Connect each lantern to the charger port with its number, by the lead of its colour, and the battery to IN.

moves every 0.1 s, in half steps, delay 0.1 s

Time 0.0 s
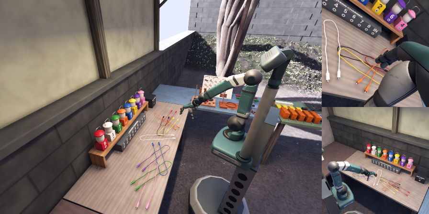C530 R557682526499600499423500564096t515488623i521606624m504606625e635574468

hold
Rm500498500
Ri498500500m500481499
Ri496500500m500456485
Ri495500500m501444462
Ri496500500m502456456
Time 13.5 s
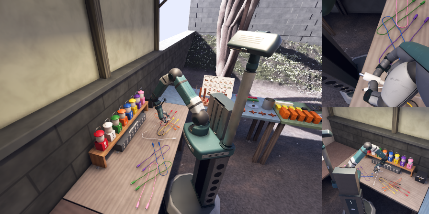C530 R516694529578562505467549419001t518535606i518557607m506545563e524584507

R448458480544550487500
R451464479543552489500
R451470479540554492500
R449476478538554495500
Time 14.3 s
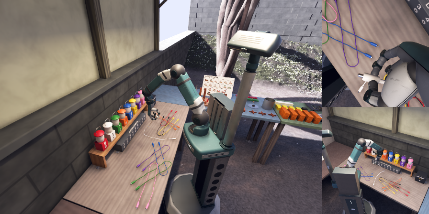C530 R493682517578558475441581502001t518535606i523556608m506545563e527574492

R451506472527562507500t503511495i498489493
R451512472526562509500
R452518470523562512500
R452524468519562514500
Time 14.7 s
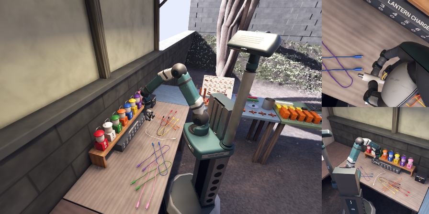C530 R481684510558568456447573543001t519535606i523556608m506545563e528572487

R450530466518562516500
R450536466514564518500
R451544465511564518500
R451550465509562521500
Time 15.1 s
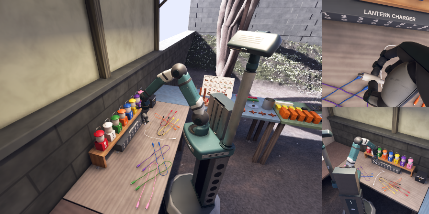C530 R469692502526579445467561572001t519535606i523556608m506545563e526572483

R451556462505560524500t504511495i498488493
R452562460502560524500
R451570459497560525500
R451580459494560525500
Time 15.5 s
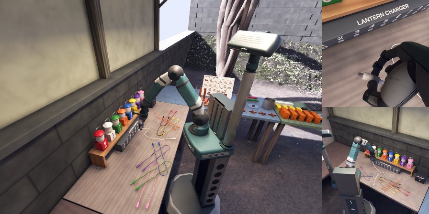C530 R457704494488582444493555583001t520535606i522556608m506545563e518576481

R451588459491558526500
R453598459487556528500
R454604464487550525500
R456606475489538519500
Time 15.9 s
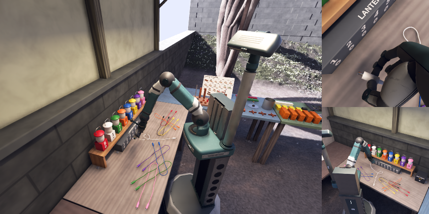C530 R446723486451572451515562577001t520535606i522556608m506545563e502590479

R461590489491524513500
R467564501495512506500
R476538505
R486520505t502510496i499490494
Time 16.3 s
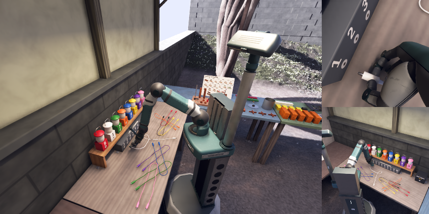C530 R437740484439566456522568570001t520535606i522556608m506545563e493604479

R494508505t501509496i498491494
R498502503t499505498i497495497
Rt500505498
Ri501496498
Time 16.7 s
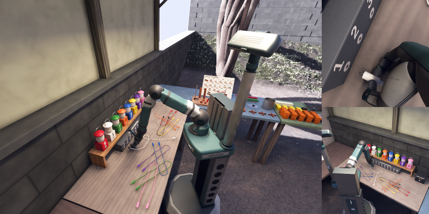C530 R436741484439566456522568570001t520534606i518557608m506545563e492605479

hold
R500500503500502500500
hold
R500500500500500500500
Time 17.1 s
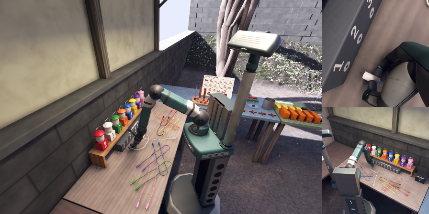C530 R436741485438566456522568570002t520534606i519557608m506545563e492605479

R497500500
R490500503
R483500507
R480500508
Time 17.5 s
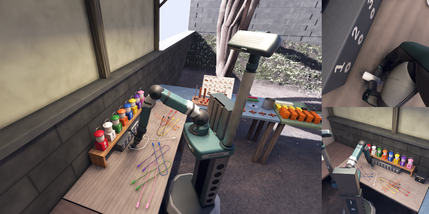C530 R434742485438566456522568570002t520534606i519557608m506545563e492606479

R480498508
R483498507
R486498505
R489500505
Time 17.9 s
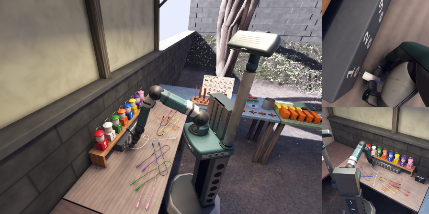C530 R430741486439566456522567570002t520534606i519557608m506545563e491607480

R489500505
hold
Rt501506498i501493496
Rt501507497i501492495
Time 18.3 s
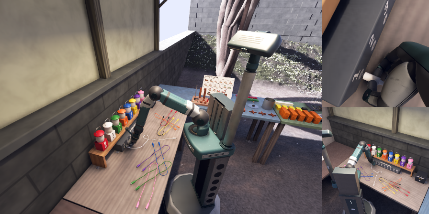C530 R429741487439566456522567570002t519534606i519557608m506545563e491608480

Rt501509497i501491495
R497500500t501512494i502489493m500500501
R490498500t502521488i504482487
R482498501t504527482i506476481
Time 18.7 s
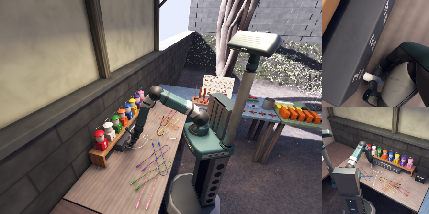C530 R429741487438566456522567570001t519535606i519557607m506545563e491608480

R476496502500498500500
R475494504i506475480
R480494503m500500499
Rt503525482i506475481
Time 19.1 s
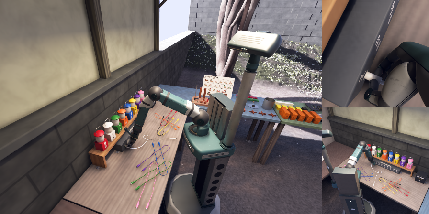C530 R427741487439566456523567570000t518537605i518557608m506545563e491609480

hold
hold
Rt504519487i505479486
R487496501t502507496i502492496
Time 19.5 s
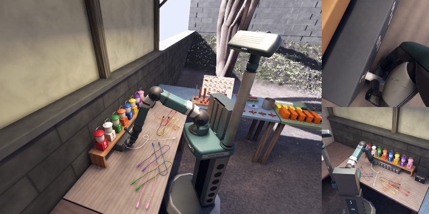C530 R426741487439566456523567570000t517538605i518558608m506545563e491609480

R492498501t501499500i500501500
R497498500t501496500i500502500
R508494503500500500500t501495500i499504499
R522488504500502497500t501492502i499506499m500499505
R537476510t500495501m500499506
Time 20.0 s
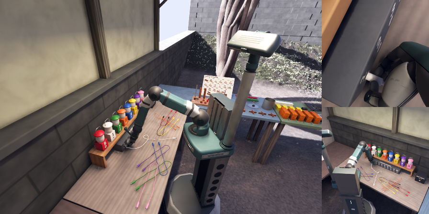C530 R427741488439566457523567570005t517533605i518562608m506545563e492607480

R550466519501502498500i500503500m500500506
R569462538506492495500m500500506
R586460555511480488500i500499500m500500505
R592460567513470482500m500499505
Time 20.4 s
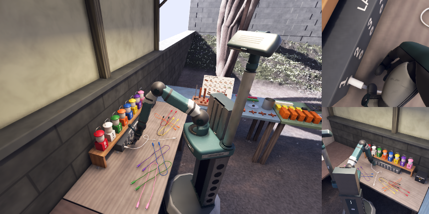C530 R440733494442569457522564573011t517529606i518566608m506544570e499596485

R595464574514462478500
R598466573512458477500
R600466573509458477500
R602466571506458477500
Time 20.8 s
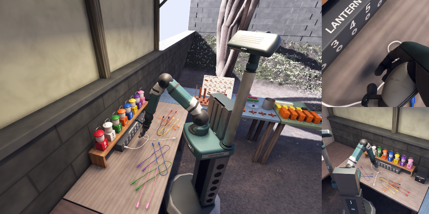C530 R461726508466580451510555583010t517529606i517565608m506543574e511587494

R603468570504458478500
R604468568500458480500
R605466566497458480500
R607466563494458481500
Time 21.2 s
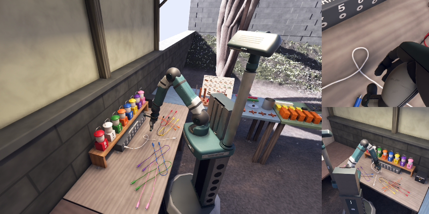C530 R484719522494584447492553585010t517529606i517565608m506543574e525580501

R607466560492458484500
R607466558489458487500
R609466554487456488500
R607466553484456491500
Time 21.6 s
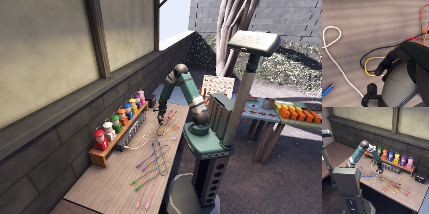C530 R508712534520580444473560576010t517529606i517565608m506543574e537577507

R605466549484456495500
R597468543484460498500
R585472537486464499500
R558480525487472501500
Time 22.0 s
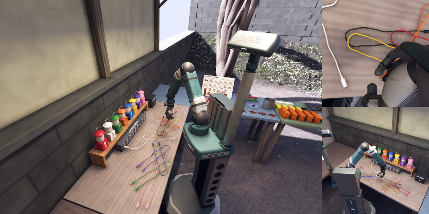C530 R531704544539573444455568558010t517529606i517565608m506543574e548576511

R534488515492484501500
R513496507497492500500
hold
hold
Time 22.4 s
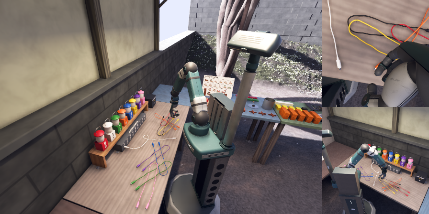C530 R538702547545571446448570549010t517529606i517565608m506543574e550576512

hold
hold
R498498499 B500500503
B500500512
